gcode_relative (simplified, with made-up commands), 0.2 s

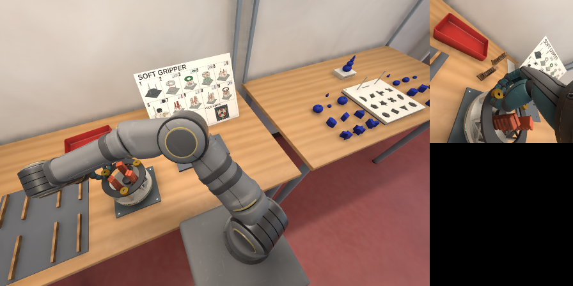R 396 364 133, 2 -3 -100, 91 -41 3, 19, tips 13 22 104, 20 53 106, 6 54 105. Base. Camera 8 132 662, 55 -23 -80, -38 -93 0

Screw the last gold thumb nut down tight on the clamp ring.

G91 G1 X-5.9 Y3.2 Z0.1 A0.6 B0.2 C0.0 S20.6
M100 (thumb) -0.5 -3.0 0.5
M100 (index) 0.5 3.7 0.5
M100 (middle) 0.1 3.7 0.6
